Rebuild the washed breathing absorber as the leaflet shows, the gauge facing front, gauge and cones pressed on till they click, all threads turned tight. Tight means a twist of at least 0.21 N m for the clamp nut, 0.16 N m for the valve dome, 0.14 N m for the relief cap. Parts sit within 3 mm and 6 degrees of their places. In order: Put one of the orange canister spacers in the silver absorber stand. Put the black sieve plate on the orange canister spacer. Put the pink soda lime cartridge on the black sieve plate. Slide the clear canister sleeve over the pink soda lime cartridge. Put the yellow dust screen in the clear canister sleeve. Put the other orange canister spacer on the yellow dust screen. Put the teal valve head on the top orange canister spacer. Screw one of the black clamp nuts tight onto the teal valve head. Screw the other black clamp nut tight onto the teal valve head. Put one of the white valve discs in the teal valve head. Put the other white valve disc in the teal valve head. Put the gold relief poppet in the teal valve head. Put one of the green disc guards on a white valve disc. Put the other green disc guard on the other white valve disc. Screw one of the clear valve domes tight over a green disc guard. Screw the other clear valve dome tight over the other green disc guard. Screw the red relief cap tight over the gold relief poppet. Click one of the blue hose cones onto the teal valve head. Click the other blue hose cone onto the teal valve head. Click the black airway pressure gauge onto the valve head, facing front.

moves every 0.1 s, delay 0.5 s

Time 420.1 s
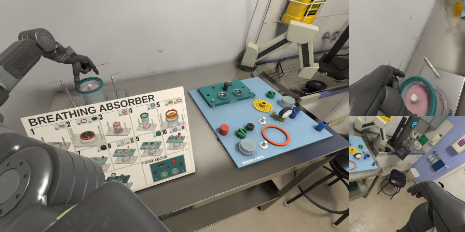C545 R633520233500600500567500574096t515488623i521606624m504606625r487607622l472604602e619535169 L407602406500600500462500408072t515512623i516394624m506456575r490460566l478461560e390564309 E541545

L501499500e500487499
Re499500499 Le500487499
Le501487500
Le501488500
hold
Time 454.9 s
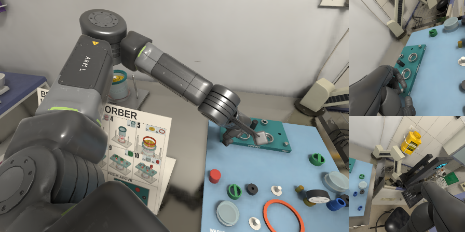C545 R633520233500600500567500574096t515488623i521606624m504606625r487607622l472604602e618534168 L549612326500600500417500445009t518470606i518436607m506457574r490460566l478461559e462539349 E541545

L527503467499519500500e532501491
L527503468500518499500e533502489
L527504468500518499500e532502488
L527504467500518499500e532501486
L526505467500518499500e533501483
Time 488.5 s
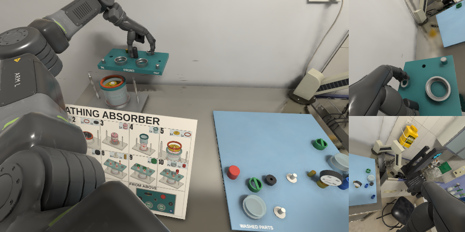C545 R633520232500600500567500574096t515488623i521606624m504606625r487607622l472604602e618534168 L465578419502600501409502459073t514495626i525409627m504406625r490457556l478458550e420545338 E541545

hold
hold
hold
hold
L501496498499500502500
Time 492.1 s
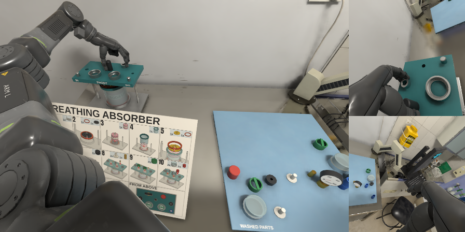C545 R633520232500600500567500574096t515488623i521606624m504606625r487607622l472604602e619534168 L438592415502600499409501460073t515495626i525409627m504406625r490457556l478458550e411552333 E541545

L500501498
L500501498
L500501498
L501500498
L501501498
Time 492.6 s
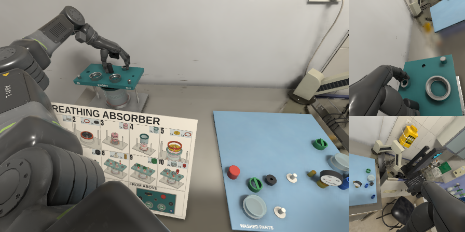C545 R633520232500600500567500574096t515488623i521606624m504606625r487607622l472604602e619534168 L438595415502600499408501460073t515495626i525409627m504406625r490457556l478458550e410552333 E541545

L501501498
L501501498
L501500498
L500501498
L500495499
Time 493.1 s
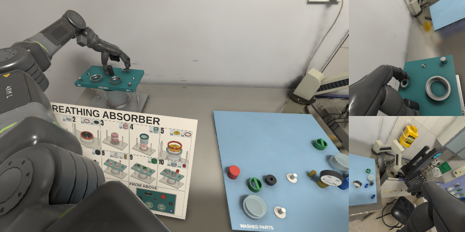C545 R633520232500600500567500574096t515488623i521606624m504606625r487607622l472604602e619534168 L438598415502600499408501460073t515495626i525409627m504406625r490457556l478458550e410553333 E541545

hold
hold
hold
hold
hold
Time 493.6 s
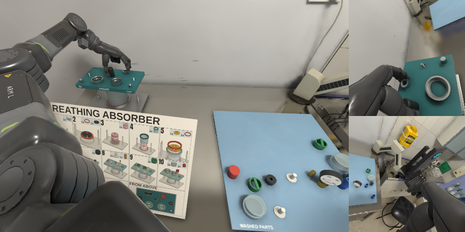C545 R633520232500600500567500574096t515488623i521606624m504606625r487607622l472604602e618534168 L438600416502600499408502460073t515495626i525409627m504406625r490457556l478458550e410553333 E541545

L501496498t503465497i494521500m503525497
L501497498500500500500t501487501i497508501m502509500
L500491498t500501500i500499500m500499500
L500482498
L502470498t500502500i500499500m501499500
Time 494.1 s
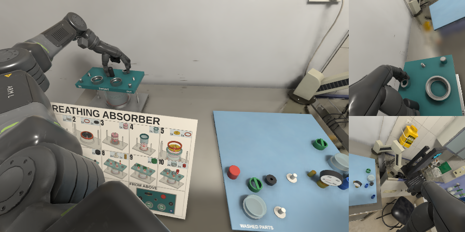C545 R633520232500600500567500574096t515488623i521606624m504606625r487607622l472604602e619534168 L438600415502600498408501460073t515495626i525409627m504406625r490457556l478458550e410553333 E541545

L505465496500500501500
L513472492501500502500i500499500m500498500
L521482489t500503500i499498500m501497500r500502504l500501503
L520491490t500505499i499496499r500501503
L515497492500500501500t500505499i499496499m502498500r500502507l501502506
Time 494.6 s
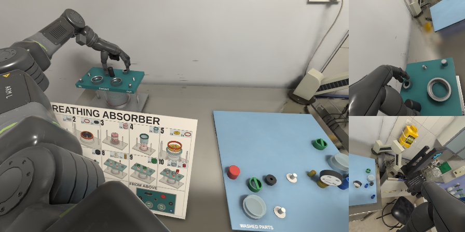C545 R633520232500600500567500574096t515488623i521606624m504606625r487607622l472604602e618534168 L438595415503600499408502460076t515497626i525407627m504405626r490457556l478458550e410553333 E541545

L509499495t500504499i499497499r500500504l501501503
Lt500503499r500500504
Lr500500502l500500502
Li500499500r500500502
Lr500500502
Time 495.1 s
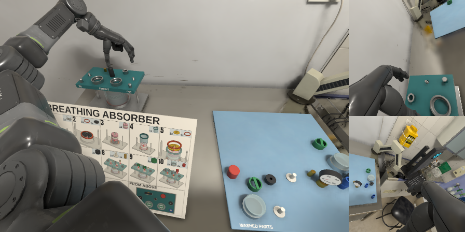C545 R633520233500600500567500574096t515488623i521606624m504606625r487607622l472604602e618534169 L445584412501600500408501460084t515502625i525404626m505401626r490458559l478459553e408552332 E541545

Lr500500502l500500502
L501500500r500501501
L501500501r500501501
Ll501500501
hold
hold
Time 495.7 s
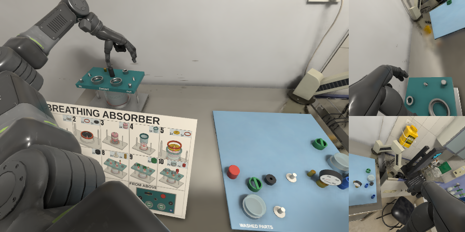C545 R633520233500600500567500574096t515488623i521606624m504606625r487607622l472604602e618534169 L446584411500600500408500460089t515505624i524401626m506401626r490459564l478460558e407552331 E541545

B502497500
B509488501
B519477502
B527466502
B532459502
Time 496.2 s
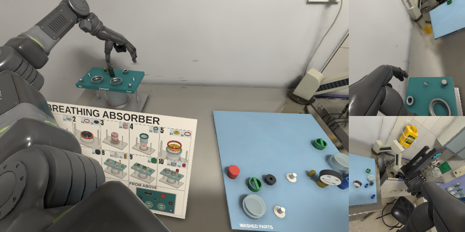C545 R633520233500600500567500574096t515488623i521606624m504606625r487607622l472604602e618534169 L446585411500600500408500460090t515505624i524401626m506401626r490460566l479461560e408552331 E541545

L507498500 B534456502
B534457502
B529463502
B522473502
B513484501
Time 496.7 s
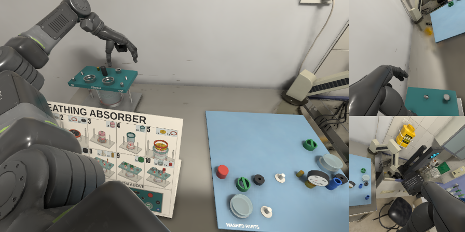C545 R634519232500600500567500574096t515488623i521606624m504606625r487607622l472604602e618535168 L448585411501600500408501460090t515505624i524401626m506401626r490460566l479461560e407552331 E541545

hold
hold
hold
hold
hold
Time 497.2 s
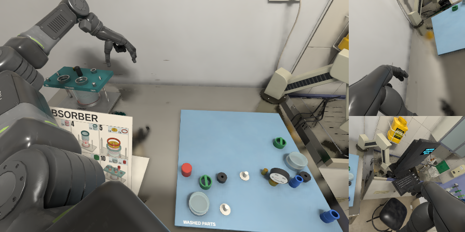C545 R632521233499600500567500574096t515488623i521606624m504606625r487607622l472604602e615534169 L445584411500600500408500460090t515505624i524401626m506401626r490460566l479460560e404552332 E541545

hold
hold
hold
hold
hold
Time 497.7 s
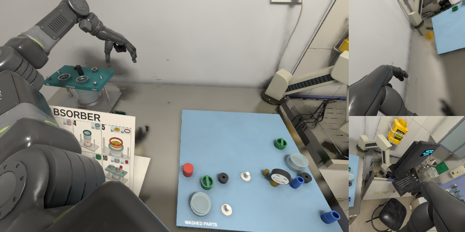C545 R633519233500600500567500574096t515488623i521606624m504606625r487607622l472604602e620534169 L447585411501600500408501460090t515505624i524401626m506401626r490460566l479460560e409552331 E541545

L503490498t500498500i500501500m500501500
L510483494500501500500t500492500i500507500m500506500
L524488485500503500500t500488500i500511500m500511500
L536499477500504500500t500488500i500511500m500511500
L543507472500506500500t500490500i500511500m500511500
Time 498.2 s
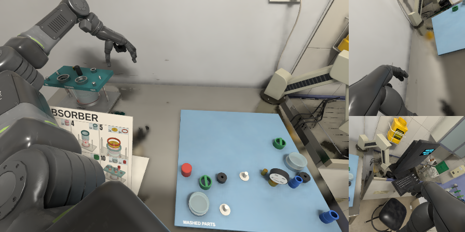C545 R633520233500600500567500574096t515488623i521606624m504606625r487607622l472604602e618534169 L446585411500600500408500460090t515505624i524401626m506401626r490460566l479460560e408552331 E541545

L545510471500506500500t500495500i500504500m500505500
L546511471500506500500t500496500i500504500m500505500
L546510471500506500500t500496500m500503499
L547510471500507500500t501482498i499509499m500509498r500500498l500500498
L546510471500506499500t500497500i500502500m500503500r500501500l500501500
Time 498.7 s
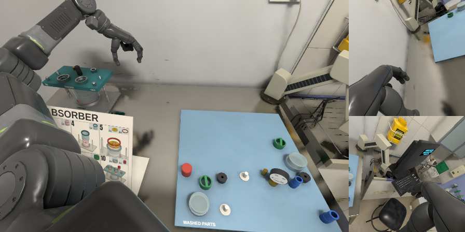C545 R633520233500600500567500574096t515488623i521606624m504606625r487607622l472604602e618534169 L457582404500600500407500464066t515493624i524412626m506412626r490460566l479461560e406553330 E541545

L545510472499506499500t500504500m500499500
L545510472499506500500m500496501r500500501l500500501
L546511471500506500500e515493511
L545510471500506499500i500499500e517491512
L545510472500506499500
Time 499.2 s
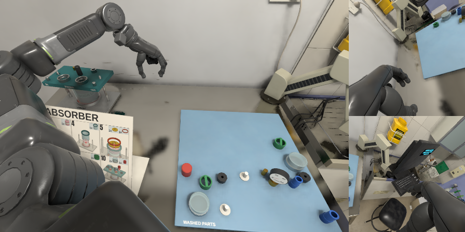C545 R633520233500600500567500574096t515488623i521606624m504606625r487607622l472604602e618534169 L482588388500600501403500476043t515480624i523421625m506422624r490460565l479460559e406554330 E541545

L545511472500506500500
L545510471500507500500
L545510471500507499500
L545510471500506499500e532490515
L545511471500506500500
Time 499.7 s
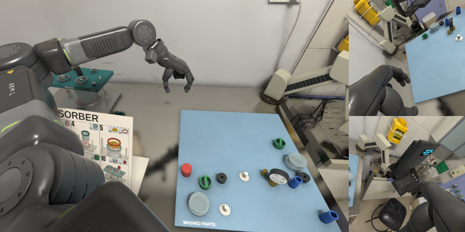C545 R633520233500600500567500574096t515488623i521606624m504606625r487607622l472604602e618534169 L506594373500600500401500487054t515488624i524419626m506419625r490460566l479461560e412551335 E541545

L544510472500506500500
L545511471500506499500
L545510471500506499500
L544510472500506500500e547496508
L544510472500506500500e549495505
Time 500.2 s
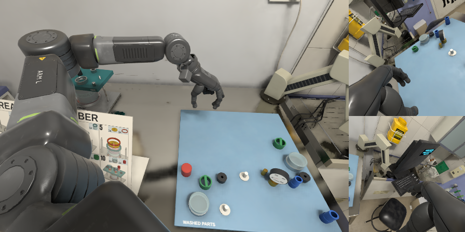C545 R633520233500600500567500574096t515488623i521606624m504606625r487607622l472604602e618534169 L530600357500600500400500499054t515488624i524419626m506419625r490460566l479461560e428547344 E541545

L545510471501506499500
L544510471501506499500
L543510471500506499500
L544510472500506499500e550504493
L544510472500506499500
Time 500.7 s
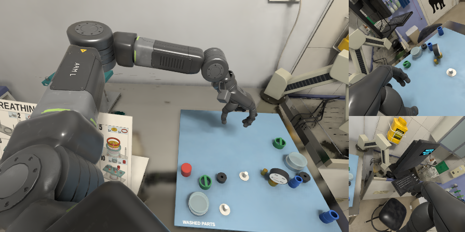C545 R633520233500600500567500574096t515488623i521606624m504606625r487607622l472604602e618534169 L554606341499600500401499510054t515488624i524419626m506419625r490460566l479461560e451545350 E541545

L544510471500506500500
L542510471500506500500
L541510472500506499500e545512481
L539510475500506499500e541513478
L532515479500505499500e535516480
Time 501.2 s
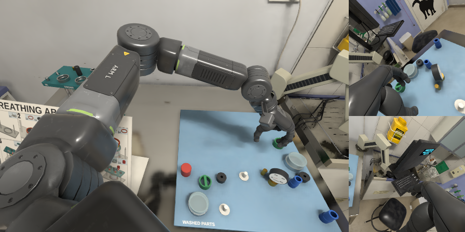C545 R633520233500600500567500574096t515488623i521606624m504606625r487607622l472604602e618534169 L578612325500600500402500521054t515488624i524419626m506419625r490460566l478461560e478546348 E541545

L523521484
L512523492501501499500
L503518498
L498511500
L498503500
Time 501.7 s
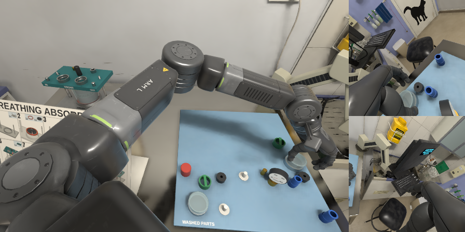C545 R632520233500600500567500574096t515488623i521606624m504606625r487607622l472604602e617534169 L601619310499600500405499532054t515488624i524419626m506419625r490460566l478461560e503553339 E541545

hold
hold
hold
hold
L497498500
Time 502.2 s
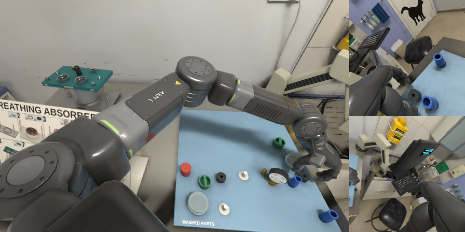C545 R632520233500600500567500574096t515488623i521606624m504606625r487607622l472604602e617534169 L606628307500600500406500534054t515488624i524419626m506419625r490460566l478461560e510560334 E541545

hold
hold
hold
hold
L498505499499500500500t500494500i500505500m500505500
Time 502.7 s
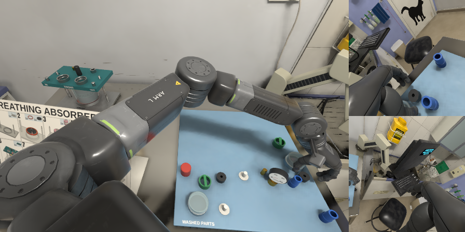C545 R632520233500600500567500574096t515488623i521606624m504606625r487607622l472604602e617534169 L606628307500600500406500534054t515488624i524419626m506419625r490460566l478461560e510560334 E541545

L497511499
L497513499i500505500m500505500
L498510500t500496500i500506500m500505500
L498506499t500496500i500506500m500505500
Li500506500m500505500
L499499500t500496500i500506500m500505500
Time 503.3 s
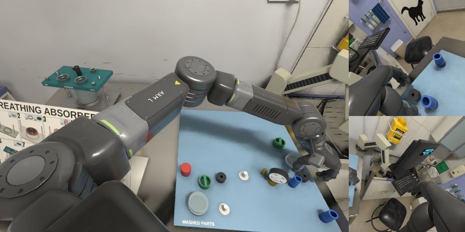C545 R632520233500600500567500574096t515488623i521606624m504606625r487607622l472604602e617534169 L605628307500600500406500534052t515487624i524420626m506419625r490460566l478461560e510560334 E541545

Lt500496500i500506500m500505500
Lt500496500i500506500m500505500
Lt500496500i500507500m500505500
Lt500501500i500504500m500505500
Lt500499499m500501499
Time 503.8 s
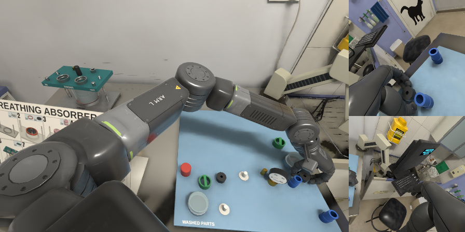C545 R632520233500600500567500574096t515488623i521606624m504606625r487607622l472604602e617534169 L605633307500600499406500534036t515480624i524429626m506428625r490460566l478461560e510563334 E541545

Lt501490498i499505498m500503498r500500499l500500499
Lt502481495i499507497m500505497r500500497l501500497
Lt502477494i498510496m500508497
Lr500500497
L498497500t502480495i498511497r500500497l501500498
